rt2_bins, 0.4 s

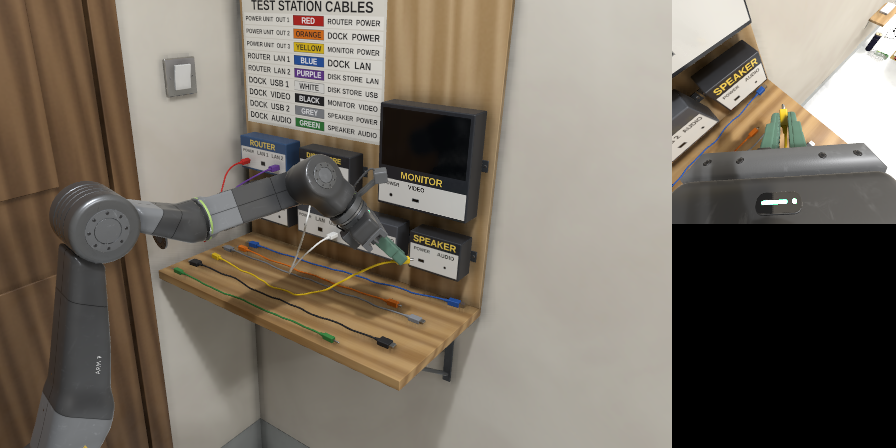R 646 -245 964, 53 -47 -71, -67 -74 0, 11. Base. Camera -201 -777 1426, 72 58 -37, 63 -78 0

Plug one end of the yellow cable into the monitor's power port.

0 140 158 159 128 128 186 255 128 128 128
